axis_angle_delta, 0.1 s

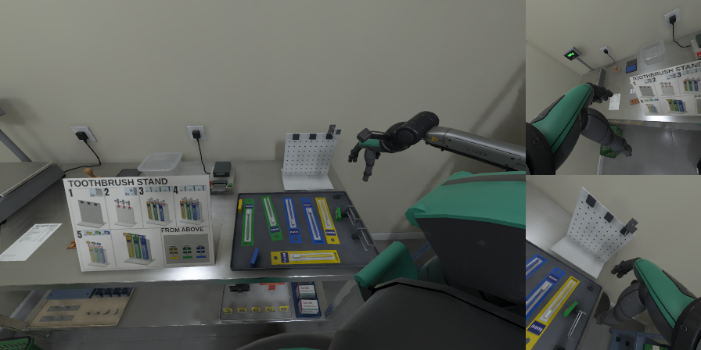R 319 -578 240, 2 -2 -100, 87 -50 3, 85, tips 15 -3 125, 24 97 126, 6 96 125, -10 40 66, -22 39 60. L 458 292 485, 0 0 -100, -100 0 0, 96, tips 15 12 123, 21 -106 124, 4 -106 125, -13 -107 122, -28 -104 102. Base. Head -31 39. Camera 74 -45 602, 66 -41 -63, -52 -85 0

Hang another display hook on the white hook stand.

right position: -2.8 0.9 -4.8; rotation: 0.67 -0.72 0.17 0.3; gripper: 8.5; thumb: 0.0 -0.1 0.0; index: 0.0 0.0 0.0; middle: 0.0 -0.1 0.0; ring: 0.0 0.1 -0.1; little: 0.0 0.0 0.0
left position: 0.0 0.0 0.0
base: 0.0 0.0 0.0
